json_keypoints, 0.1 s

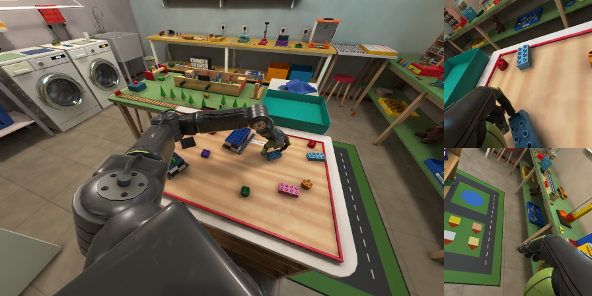R 356 -467 254, 0 0 -100, 100 0 0, 96, tips 15 -12 123, 21 106 124, 4 106 125, -13 107 122, -28 104 102. L 533 197 29, 0 0 -100, -90 43 0, 34, tips 16 -13 109, 15 -80 110, 6 -44 74, -10 -40 66, -21 -39 59. Base. Head 44 45. Camera 79 56 486, 50 50 -71, 70 -71 0
{"right": {"points": [356.3, -467.2, 373.9, 298.2, -467.0, 253.9, 414.2, -467.0, 253.8], "thumb": [14.9, -12.0, 123.1], "index": [21.1, 105.6, 124.2], "middle": [4.0, 106.3, 125.3], "ring": [-12.5, 106.7, 121.6], "little": [-28.1, 104.4, 102.2]}, "left": {"points": [532.5, 196.9, 148.5, 508.5, 208.3, 28.5, 557.0, 185.5, 28.6], "thumb": [15.7, -13.0, 109.1], "index": [15.4, -79.8, 110.1], "middle": [6.3, -43.5, 74.4], "ring": [-9.6, -40.1, 66.1], "little": [-21.2, -39.0, 59.3]}, "base": [0.0, 0.0, 0.000], "head": [0.776, 0.787]}

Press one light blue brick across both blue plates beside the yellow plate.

{"right": {"points": [356.5, -466.9, 373.9, 298.3, -466.8, 253.9, 414.3, -466.8, 253.8]}, "left": {"points": [532.4, 197.2, 146.8, 511.7, 207.0, 26.8, 552.7, 187.8, 26.8], "thumb": [16.7, -19.0, 106.2], "index": [16.4, -74.9, 107.2], "middle": [6.3, -43.6, 74.2], "ring": [-9.6, -40.1, 66.2], "little": [-20.9, -38.9, 59.2]}, "base": [-0.1, 0.2, 0.000]}
